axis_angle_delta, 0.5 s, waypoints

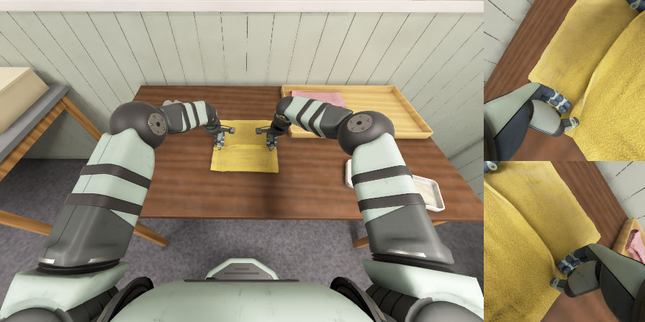R 618 -122 25, -33 1 -94, 94 5 -33, 19, tips 13 25 104, 18 56 105, 3 57 105, -12 56 103. L 625 94 25, -33 1 -94, -94 13 33, 19, tips 13 -24 104, 17 -56 106, 4 -54 105, -11 -56 103. Base. Head 0 55. Camera 128 0 624, 57 0 -82, 0 -100 0

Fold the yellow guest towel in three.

right position: 4.6 -0.1 0.7; rotation: -0.02 -1.00 0.00 15.0; gripper: 3.0; thumb: 0.0 -0.7 0.0; index: 0.0 0.5 0.0; middle: 0.1 0.5 -0.1; ring: 0.1 0.5 -0.1
left position: 4.6 -0.2 0.6; rotation: -0.03 -1.00 0.00 14.9; gripper: 3.1; thumb: 0.0 0.6 0.0; index: 0.0 -0.6 0.0; middle: -0.1 -0.6 0.0; ring: 0.1 -0.6 -0.1
base: 0.0 0.0 0.0
